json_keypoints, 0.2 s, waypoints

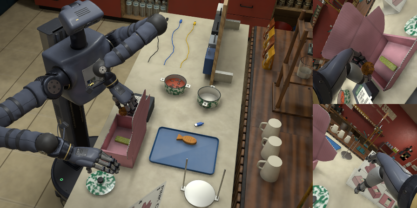R 519 -380 239, 37 21 -90, 78 45 43, 96, tips 15 -12 123, 21 106 124, 4 106 125, -13 107 122, -28 104 102. L 351 -54 177, 1 18 -98, -100 5 0, 41, tips 14 -16 124, 21 -72 126, 4 -71 126, -12 -65 121, -28 -90 109. Base. Camera 1086 -893 1280, -40 60 -69, 81 58 3
{"right": {"points": [475.0, -406.0, 347.6, 473.9, -406.7, 214.3, 564.6, -353.9, 263.8], "thumb": [14.9, -12.0, 123.1], "index": [21.1, 105.7, 124.2], "middle": [4.0, 106.3, 125.3], "ring": [-12.5, 106.7, 121.6], "little": [-28.1, 104.4, 102.2]}, "left": {"points": [350.0, -76.0, 294.9, 320.6, -52.8, 176.8, 381.6, -56.1, 176.8], "thumb": [13.9, -15.6, 124.4], "index": [20.7, -71.8, 125.6], "middle": [3.9, -71.4, 125.7], "ring": [-12.1, -65.3, 121.3], "little": [-27.6, -90.3, 108.9]}, "base": [0.0, 0.0, 0.000]}

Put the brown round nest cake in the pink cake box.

{"right": {"points": [474.9, -405.3, 347.5, 473.8, -405.9, 214.2, 564.5, -353.1, 263.7]}, "left": {"points": [361.8, -75.6, 232.2, 340.0, -53.3, 114.0, 386.4, -55.9, 114.1], "thumb": [14.0, -22.5, 123.6], "index": [20.6, -67.0, 124.7], "middle": [4.0, -68.4, 124.9], "ring": [-12.2, -65.2, 121.3], "little": [-27.5, -90.4, 109.0]}, "base": [0.7, 0.0, 0.000]}
